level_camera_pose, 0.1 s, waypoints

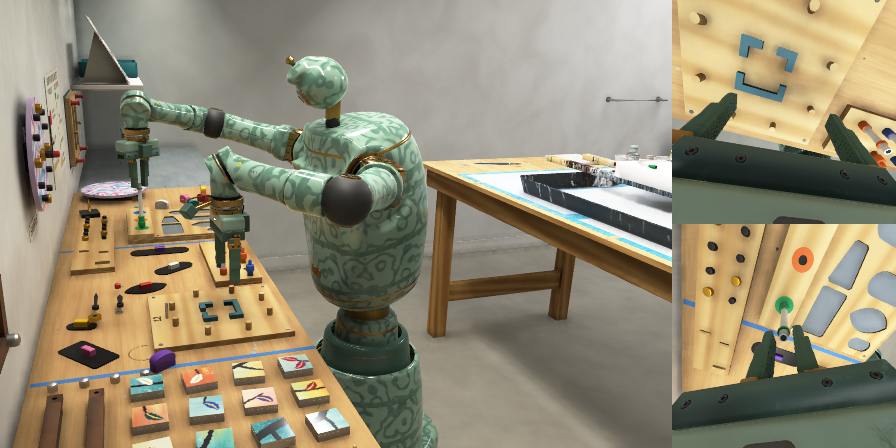R -539 397 1703, -1 100 -1, 59 1 81, 22. L -215 462 1227, -1 100 -1, -40 0 92, 110. Base. Camera 557, 1 28 96, 100 -3 0
R365599676499600499559501581022 L446615557499600499460500592110 B500500500

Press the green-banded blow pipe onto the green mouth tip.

R365599676500600499559501581022 L446615557500600500460500592110
